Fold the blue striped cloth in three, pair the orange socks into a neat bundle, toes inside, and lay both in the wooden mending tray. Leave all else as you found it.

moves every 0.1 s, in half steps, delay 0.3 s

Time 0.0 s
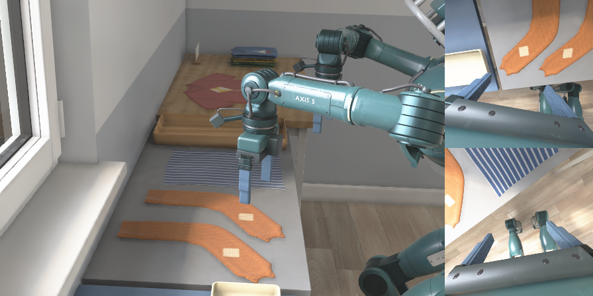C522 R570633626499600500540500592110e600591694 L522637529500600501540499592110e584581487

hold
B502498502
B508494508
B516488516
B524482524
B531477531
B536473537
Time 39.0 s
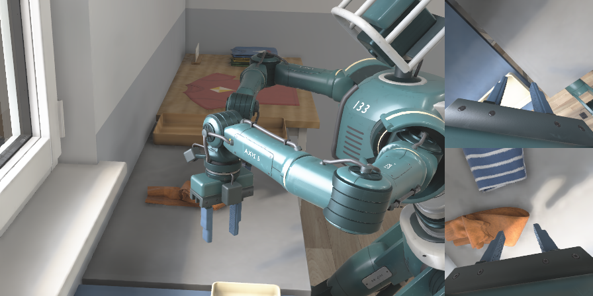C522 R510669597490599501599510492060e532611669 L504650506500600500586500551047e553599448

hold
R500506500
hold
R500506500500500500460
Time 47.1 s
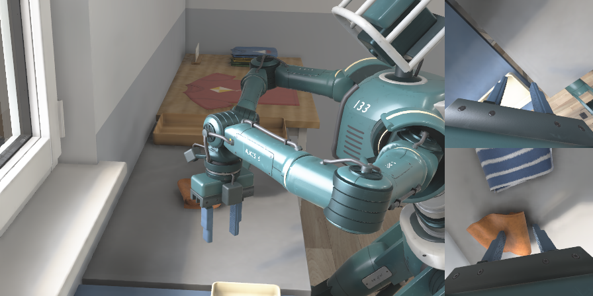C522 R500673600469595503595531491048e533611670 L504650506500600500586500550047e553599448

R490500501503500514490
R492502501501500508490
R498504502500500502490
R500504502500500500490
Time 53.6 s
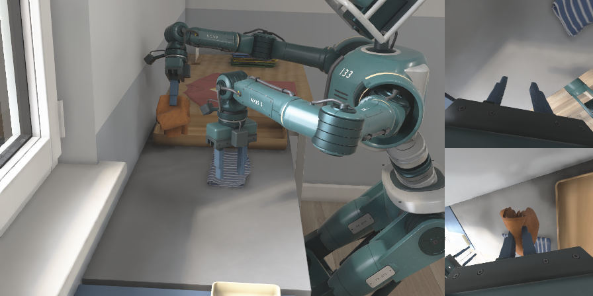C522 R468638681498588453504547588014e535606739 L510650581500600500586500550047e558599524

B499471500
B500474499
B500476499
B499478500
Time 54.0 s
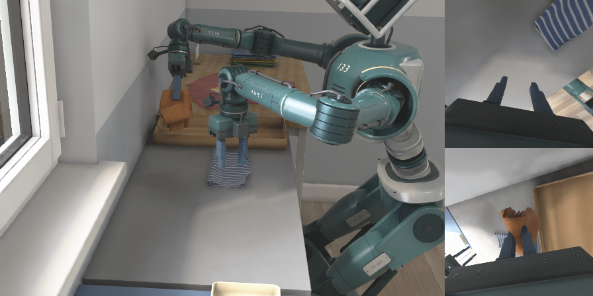C522 R469638695498588453504547588014e536606753 L511650595500600500586500550047e559599538

B499480500
B500483500
B500487500
B500490500
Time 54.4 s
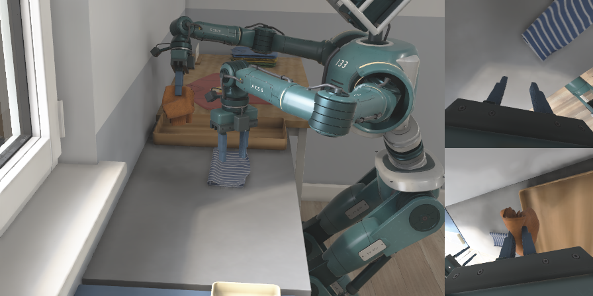C522 R470638705498588453504547588014e537606763 L512650605500600500586500550047e560599548

B500492500
hold
B500499500
hold
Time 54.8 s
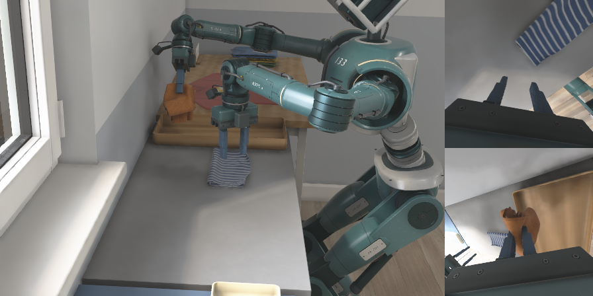C522 R470638710498588453504547588014e537606768 L512650610500600500586500550047e560599553

hold
hold
hold
hold
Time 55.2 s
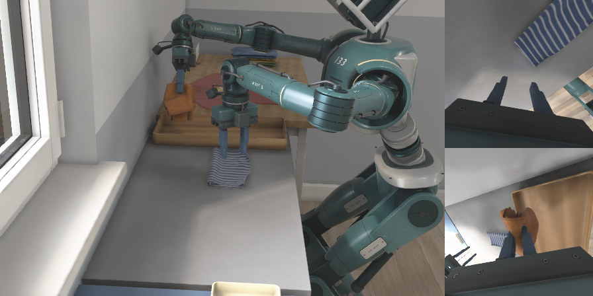C522 R470638710498588453504547588014e537606768 L512650610500600500586500550047e560599553

hold
hold
hold
hold
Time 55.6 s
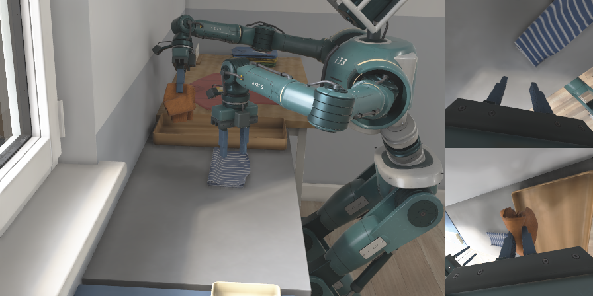C522 R470638710498588453504547588014e537606768 L512650610500600500586500550047e560599553

hold
R499522488
R499546474
R499562470
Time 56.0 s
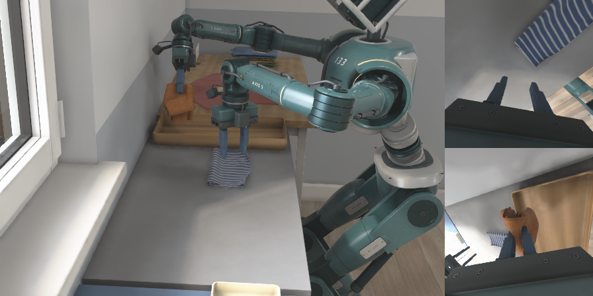C522 R470638710498588453504547588014e537606768 L512650610500600500586500550047e560599553

R498562480
R499554508
R500542534
R503534549
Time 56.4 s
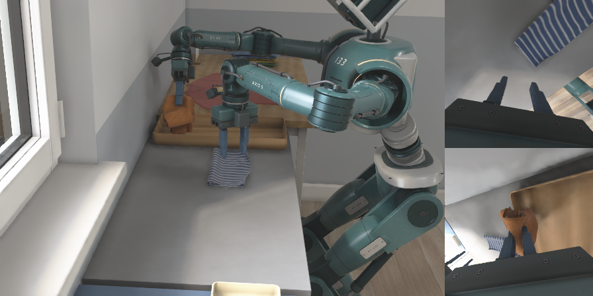C522 R470650705498588453504547588014e536611766 L512650610500600500586500550047e560599553

R503530551
R503530547
R504534543
R502536534
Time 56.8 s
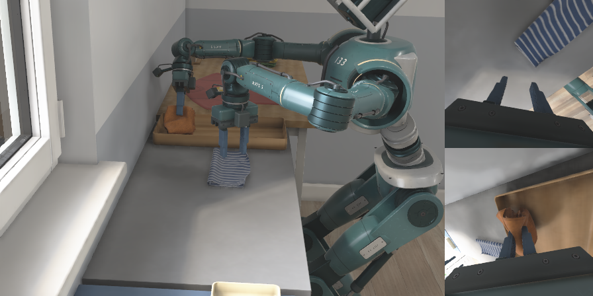C522 R470658714498588453504547588014e539616772 L512650611500600500586500550047e560599553

R501536526
R502536520
R500532516
R501520510
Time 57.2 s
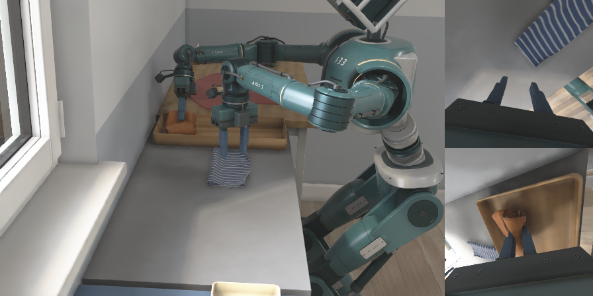C522 R471666722498588453504547588014e542619775 L512650610500600500586500550047e560599553

hold
hold
R500504500
hold
